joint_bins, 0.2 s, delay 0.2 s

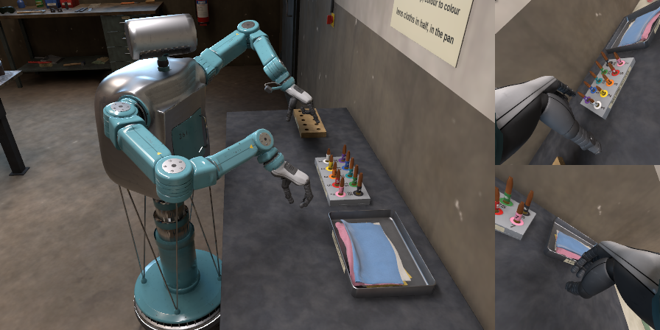R joints 85 33 -85 102 41 -77 73, 570 -114 123, 7 0 -100, 100 0 7, 20, tips 15 29 124, 21 64 125, 4 64 125. L joints -28 111 31 132 57 -53 72, 463 307 192, 10 0 -100, -100 0 -10, 72, tips 15 13 123, 15 -105 124, 7 -44 74. Torso joints 314. Base. Camera 825 -1049 846, -35 78 -52, 92 39 -3

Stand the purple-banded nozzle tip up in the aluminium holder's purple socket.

128 128 128 128 128 128 128 56 128 127 128 128 129 128 128 129 128 128 128 128 128 128 128 128 191 128 128 128 128 128 128 128 128 128 128 128 128 128
